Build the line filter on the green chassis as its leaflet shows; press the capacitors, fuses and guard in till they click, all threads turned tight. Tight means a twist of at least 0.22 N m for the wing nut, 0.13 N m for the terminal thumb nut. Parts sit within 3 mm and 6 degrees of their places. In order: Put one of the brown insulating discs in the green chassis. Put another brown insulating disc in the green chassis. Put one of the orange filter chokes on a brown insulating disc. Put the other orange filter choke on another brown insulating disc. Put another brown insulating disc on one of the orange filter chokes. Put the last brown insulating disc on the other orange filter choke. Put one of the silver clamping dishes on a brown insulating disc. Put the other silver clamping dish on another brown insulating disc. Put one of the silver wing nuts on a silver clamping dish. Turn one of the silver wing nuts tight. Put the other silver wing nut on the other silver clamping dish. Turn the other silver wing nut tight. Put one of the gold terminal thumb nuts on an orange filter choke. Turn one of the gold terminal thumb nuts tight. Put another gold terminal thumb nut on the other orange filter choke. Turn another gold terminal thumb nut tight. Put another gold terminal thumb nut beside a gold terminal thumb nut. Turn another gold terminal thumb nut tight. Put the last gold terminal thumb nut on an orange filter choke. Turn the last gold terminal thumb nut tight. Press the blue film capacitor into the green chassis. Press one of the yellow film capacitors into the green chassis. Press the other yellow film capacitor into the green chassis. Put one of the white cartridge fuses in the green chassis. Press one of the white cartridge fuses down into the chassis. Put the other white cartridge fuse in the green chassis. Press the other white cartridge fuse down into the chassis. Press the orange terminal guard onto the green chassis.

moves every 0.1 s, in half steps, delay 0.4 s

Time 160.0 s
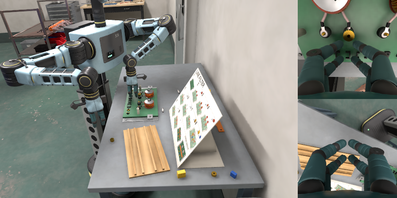C532 R440642435500600500458500591003t519491631i519509631m481509631r481490631e365582447 L470668536500600500498500400015t518516631i519485631m481485631r481516631e527573570

L426498519e480510451
L426498491e474514438
L454500475
L523500472t500496499
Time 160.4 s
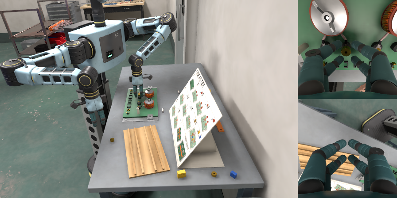C532 R441642435500600500458500591003t519491631i519509631m481509631r481490631e365582447 L480668538499600500498500400016t519515631i519484631m481485631r481516631e530571578

L571500486t500499500
L574500513
L543500530
L476500532
